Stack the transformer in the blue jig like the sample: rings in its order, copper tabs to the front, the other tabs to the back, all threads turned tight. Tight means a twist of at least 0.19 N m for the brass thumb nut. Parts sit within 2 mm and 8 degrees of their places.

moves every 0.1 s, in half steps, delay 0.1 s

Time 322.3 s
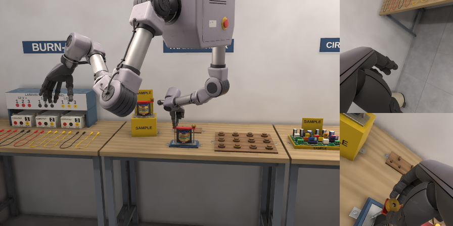C515 R506639716500600500521500598020t513529625i522565625m505563625r488543556l472540551e556570634 L397566560496595468579484442096t515512623i526395624m505394625r484394622l460398603e461554504

R502484499
R500486500t501499500r500498504l500499503
R500490500i500499500r500497506l500499504
R500494500t501500500r500497507l500499504
Rr500499506l500499505
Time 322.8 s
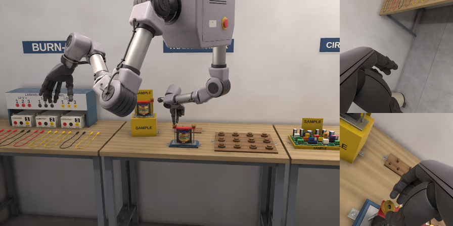C515 R506636716500600500520500598021t514529624i522565625m505564625r488541559l472539553e557570633 L397566560496595468579484442096t515512623i526395624m505394625r484394622l460398603e461554504

hold
Rr500500502l500499503
R500496500t500498500i500502500m500503500r500500501l500499502
R502476499t500495500i501506500m500506500r500500501
R503452493t500492500i501509500m500509500
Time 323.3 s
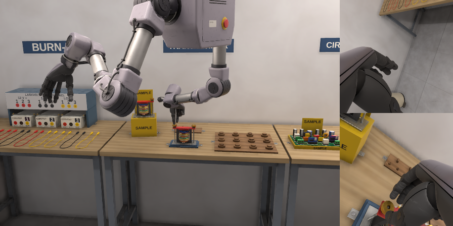C515 R506635716500600500520500598021t515529624i522565625m505565625r489540565l473538559e557570633 L397566560496595468579484442096t515512623i526395624m505394625r484394622l460398603e461554504

R509424473t500490500i501510500m500510500
R516406449t500489500i501510500m500511500
R523418432t500488500i501510500m500511500
R524440431i501508500
R515474454
